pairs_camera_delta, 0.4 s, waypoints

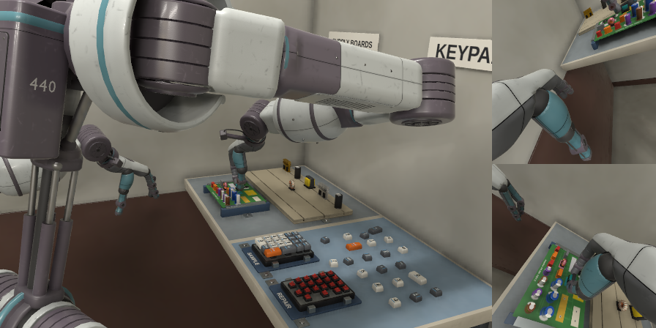R -22 56 1301, -2 95 32, -27 -32 91, 5, tips 22 41 153, 24 76 155, 9 55 78. L -341 117 1334, 0 93 37, -57 30 -76, 119, tips 21 14 152, 30 -130 154, 6 -130 154. Base. Camera 528, 2 -95 -32

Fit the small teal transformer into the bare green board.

R: position x=+1 y=+5 z=+1 rotation rx=-0.2 ry=-0.6 rz=-0.2 grip=-5 thumb thumb_x=+1 thumb_y=+8 thumb_z=-2 index index_x=+2 index_y=-8 index_z=-2 middle middle_x=+0 middle_y=+0 middle_z=+0 | L: position x=+0 y=+0 z=+0 index index_x=+0 index_y=+0 index_z=+0 middle middle_x=+0 middle_y=+0 middle_z=+0 | base forward=-1 left=+0 turn_left=+0.0
